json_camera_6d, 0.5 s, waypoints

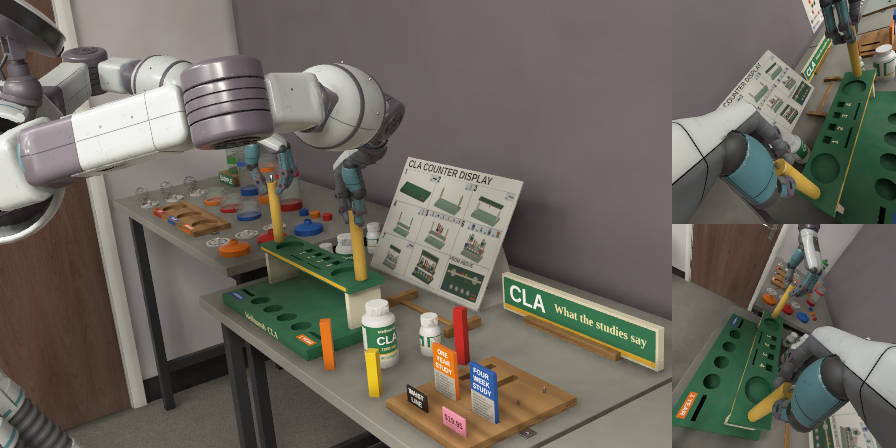R 40 -18 1674, 10 95 28, -31 -24 92, 14, tips 21 40 153, 34 75 154, 9 73 154. L -153 -90 1981, 10 95 30, -99 5 16, 14, tips 21 -39 152, 33 -74 155, 8 -73 154. Base. Camera 744, -10 -95 -29
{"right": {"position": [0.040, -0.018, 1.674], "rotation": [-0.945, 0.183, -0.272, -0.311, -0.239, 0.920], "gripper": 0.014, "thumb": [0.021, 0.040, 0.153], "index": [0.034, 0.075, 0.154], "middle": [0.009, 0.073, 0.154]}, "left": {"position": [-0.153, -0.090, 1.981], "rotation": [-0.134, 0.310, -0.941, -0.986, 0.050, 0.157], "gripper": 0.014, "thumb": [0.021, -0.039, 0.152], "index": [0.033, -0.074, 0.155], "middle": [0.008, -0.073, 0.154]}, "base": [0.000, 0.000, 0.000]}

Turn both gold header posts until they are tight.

{"right": {"position": [0.039, -0.017, 1.674], "rotation": [-0.957, 0.019, 0.288, 0.268, -0.309, 0.912], "gripper": 0.000, "thumb": [0.024, 0.066, 0.143], "index": [0.031, 0.062, 0.150], "middle": [0.008, 0.062, 0.149]}, "left": {"position": [-0.152, -0.090, 1.982], "rotation": [-0.664, 0.282, -0.692, -0.741, -0.124, 0.661], "gripper": 0.000, "thumb": [0.025, -0.065, 0.143], "index": [0.031, -0.059, 0.149], "middle": [0.008, -0.062, 0.149]}, "base": [0.000, 0.000, 0.000]}
